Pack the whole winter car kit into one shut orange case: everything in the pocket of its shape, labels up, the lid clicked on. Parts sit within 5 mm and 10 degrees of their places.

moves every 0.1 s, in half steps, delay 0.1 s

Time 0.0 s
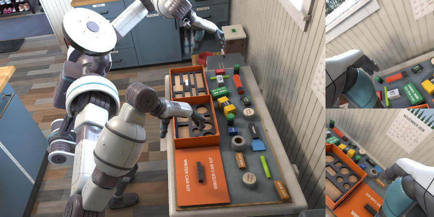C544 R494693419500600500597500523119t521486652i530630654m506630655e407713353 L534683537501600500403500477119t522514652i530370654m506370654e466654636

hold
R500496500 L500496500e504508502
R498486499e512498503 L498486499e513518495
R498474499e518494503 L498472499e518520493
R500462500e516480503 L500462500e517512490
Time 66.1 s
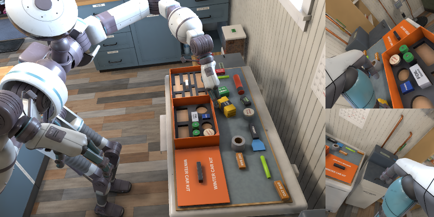C544 R427650356500600499598499480119t521486652i530630654m506630655e331679330 L539722489514599499480504598054t521493654i521391655m508446593e476652614

L564538534499482517500t500511500i500489500
L552530526499486513500t500512499
L540522519498488510500t500511499i500491499e507510490
L521514511t500508499i500492498
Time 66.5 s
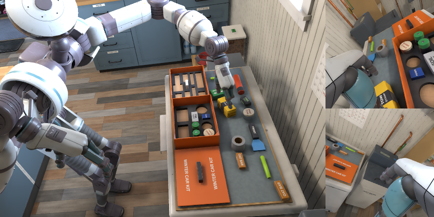C544 R427650356500600499598500480119t521486652i530630654m506630655e331680330 L551730496502600499468502595074t521507653i521379655m508446593e478657611

hold
hold
hold
hold
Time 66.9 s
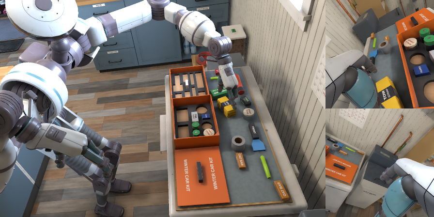C544 R427650356500600499598500480119t521486652i530630654m506630655e331680330 L552731497501600498466502594084t521513652i521371653m508446593e478656611

hold
hold
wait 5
L500520500
L500540500500498500500
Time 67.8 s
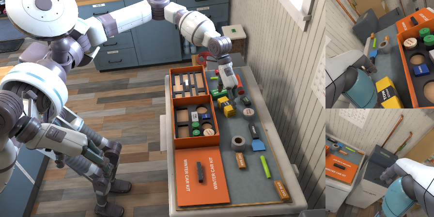C544 R427650356500600499598500480119t521486652i530630654m506630655e331679330 L553732497501600498466502594084t521513652i521371653m508446593e478657611

L500544500
L502532501
L500518500
L500506500
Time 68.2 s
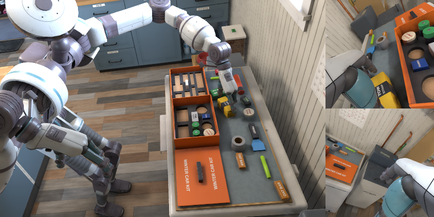C544 R427650356500600499598500480119t521486652i530630654m506630655e331680330 L553739497501600499465502594084t521513652i521371653m508446593e478661610

hold
hold
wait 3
Lt500497501i500503501
Lt500493501i500509502
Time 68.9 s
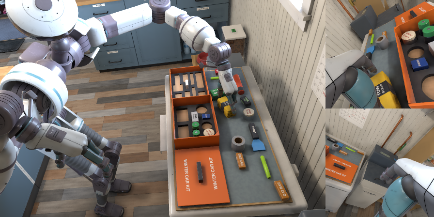C544 R427650356500600499598500480119t521486652i530630654m506630655e331680330 L553739497501600498465502594083t521512652i521372653m508446593e478661610

Lt500492501i500510502
hold
Lt500499500i500499500
Lt500495501i500504501m500500499
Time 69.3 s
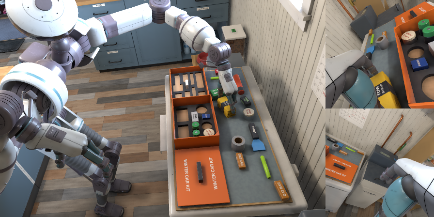C544 R427650356500600499598500480119t521486652i530630654m506630655e331680330 L553739497501600498465502594073t521506653i521379655m508446593e478661610

Lt500489502i500511502m500500496
Lt500485502i501515502
Lt500486502m500500496
L500490500t501485502i501514502m500500496
L500478500m500500496e499486502
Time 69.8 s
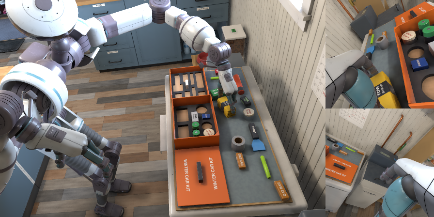C544 R427650356500600499598500480119t521486652i530630654m506630655e331680330 L553739497501600499465502594071t521505653i522381655m508446588e478661611

L498458499m500500496e498476504
L494442498m500500496e498472504
L486426492499502502500e494468508
L478416486497504501500m500500496e495466507
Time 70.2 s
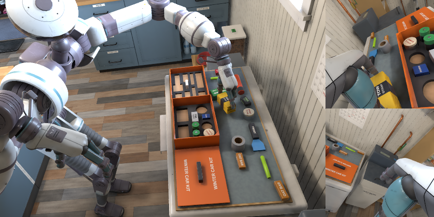C544 R427650356500600499598500480119t521486652i530630654m506630655e331680330 L551728496501600498465502594071t522504654i522381655m508446583e478655612

L465420476497506501500e496468505
L449432467497510503500e497472503
L437448460498512504500m500499498
L430462455497512503500
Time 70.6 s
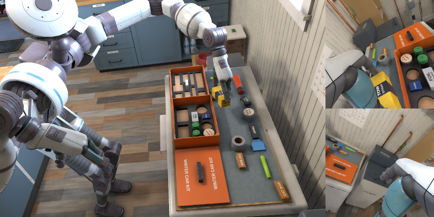C544 R427650356500600499598500480119t521486652i530630654m506630655e331679330 L541713490500600496471504596071t522505654i522381655m508445580e477649613

L422478449497514503500
L416490447494514504500e503494493
L414500446494514504500
L414506446494516504500
